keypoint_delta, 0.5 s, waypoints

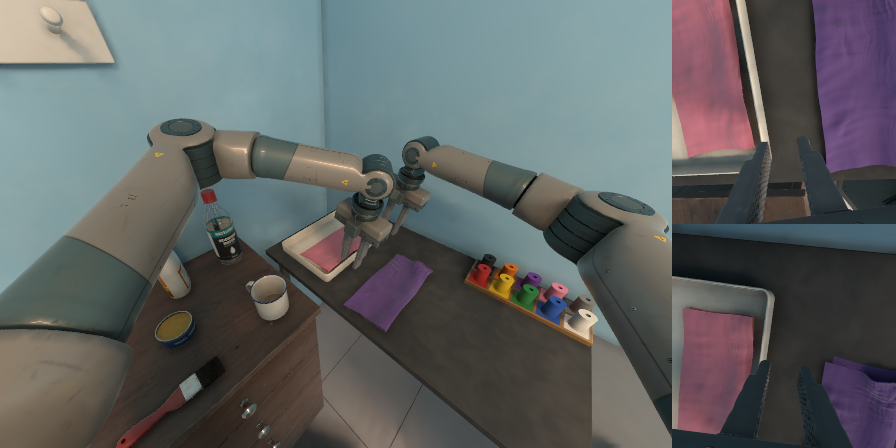R 174 435 585, -14 98 13, 72 19 -66, 31. L 41 436 441, -14 98 13, 72 19 -67, 31. Base. Head 11 36. Camera 1381, 0 59 81, 100 0 0

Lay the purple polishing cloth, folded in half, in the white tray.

R566508405508506491516499483 L569507408517500484509507491 B500500500
